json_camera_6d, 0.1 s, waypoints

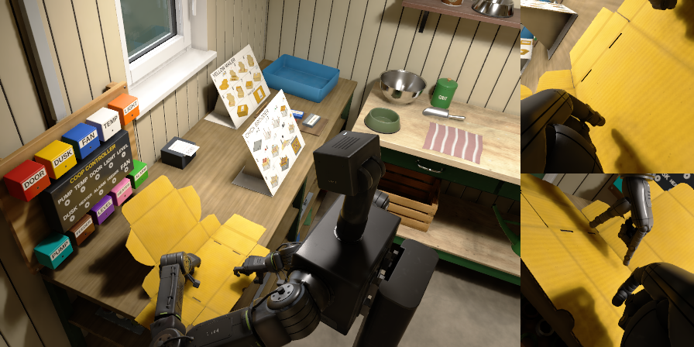R -47 357 1433, -31 70 64, -93 -36 -6, 32, tips 13 9 91, 13 70 92, 5 37 63, -9 34 56, -18 33 50. L -232 339 1421, -21 70 68, -43 55 -71, 60, tips 13 11 103, 13 -86 105, 5 -37 63, -9 -34 56, -18 -33 50. Base. Camera 1210, 6 -77 -64
{"right": {"position": [-0.047, 0.357, 1.433], "rotation": [-0.187, 0.618, -0.763, -0.931, -0.360, -0.063], "gripper": 0.032, "thumb": [0.013, 0.009, 0.091], "index": [0.013, 0.070, 0.092], "middle": [0.005, 0.037, 0.063], "ring": [-0.009, 0.034, 0.056], "little": [-0.018, 0.033, 0.050]}, "left": {"position": [-0.232, 0.339, 1.421], "rotation": [0.875, 0.447, -0.187, -0.435, 0.554, -0.710], "gripper": 0.060, "thumb": [0.013, 0.011, 0.103], "index": [0.013, -0.086, 0.105], "middle": [0.005, -0.037, 0.063], "ring": [-0.009, -0.034, 0.056], "little": [-0.018, -0.033, 0.050]}, "base": [0.000, 0.000, 0.000]}

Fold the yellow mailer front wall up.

{"right": {"position": [-0.046, 0.361, 1.435], "rotation": [-0.186, 0.619, -0.763, -0.931, -0.359, -0.065], "gripper": 0.032, "thumb": [0.013, 0.010, 0.091], "index": [0.013, 0.069, 0.092], "middle": [0.005, 0.036, 0.063], "ring": [-0.009, 0.034, 0.056], "little": [-0.018, 0.033, 0.050]}, "left": {"position": [-0.233, 0.351, 1.433], "rotation": [0.873, 0.450, -0.188, -0.438, 0.554, -0.708], "gripper": 0.059, "thumb": [0.013, 0.009, 0.103], "index": [0.013, -0.089, 0.104], "middle": [0.005, -0.036, 0.062], "ring": [-0.009, -0.033, 0.056], "little": [-0.018, -0.033, 0.049]}, "base": [0.001, 0.001, -0.001]}
